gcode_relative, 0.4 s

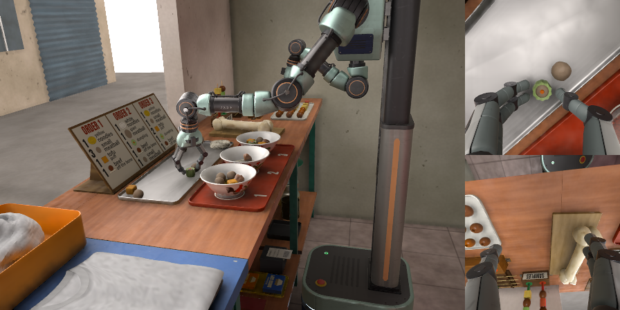R 363 -231 997, 24 0 -97, 3 100 0, 126, tips 0 -75 146, 12 74 147, -12 74 147. L 579 411 878, 12 -12 -98, -72 -70 0, 40, tips 0 29 145, 12 -28 146, -12 -28 147. Base. Camera 7 1610 1380, 31 -89 -33, -95 -31 -5

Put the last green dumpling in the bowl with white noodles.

T2 G91 G1 X-0.3 Y-0.7 Z-9.3 A-0.1 B0.1 C0.0 S8.9
T2 M100 (thumb) 0.0 -7.9 0.0
T2 M100 (index) 0.0 6.2 -0.4
T2 M100 (middle) 0.0 6.8 -0.4
